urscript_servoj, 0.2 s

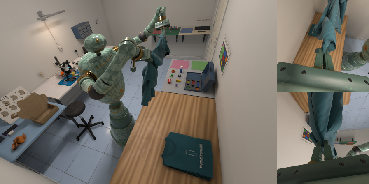R joints 110 36 -61 74 -99 106 109, 512 -127 1506, 23 70 -68, -97 10 -23, 8. L joints 106 44 -51 66 158 -128 -5, 511 264 1503, 24 -68 -69, -97 -10 -24, 4. Torso joints 479. Base. Camera 742 -780 1884, -35 66 -67, 93 35 -14
servoj([1.9231, 0.6199, -1.0658, 1.2948, -1.7233, 1.8496, 1.8940]) # right
rq_move(237) # right
servoj([1.8566, 0.7735, -0.8884, 1.1484, 2.7620, -2.2395, -0.0913]) # left
rq_move(246) # left
set_torso([0.479])
set_base([0.000, 0.000, 0.0000])

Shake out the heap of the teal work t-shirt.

servoj([1.9199, 0.6208, -1.0675, 1.2950, -1.7246, 1.8482, 1.8909]) # right
rq_move(243) # right
servoj([1.8524, 0.7746, -0.8856, 1.1489, 2.7576, -2.2363, -0.0962]) # left
rq_move(252) # left
set_base([0.000, 0.000, -0.0001])
